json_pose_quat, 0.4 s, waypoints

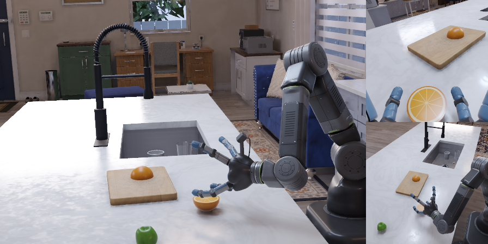R 479 97 111, 82 -56 -9, -40 -45 -80, 150, tips 0 -116 126, 115 0 128, 0 72 147, -73 0 147. Camera 648 1621 576, -7 -98 -21, -100 8 -4
{"arm": {"position": [0.479, 0.097, 0.111], "rotation": [0.108, -0.533, 0.511, -0.665], "gripper": 0.150, "thumb": [0.000, -0.116, 0.126], "index": [0.115, 0.000, 0.128], "middle": [0.000, 0.072, 0.147], "ring": [-0.073, 0.000, 0.147]}}

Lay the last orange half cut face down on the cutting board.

{"arm": {"position": [0.470, 0.114, 0.101], "rotation": [0.094, -0.552, 0.426, -0.711], "thumb": [0.000, -0.117, 0.125], "middle": [0.000, 0.072, 0.146]}}
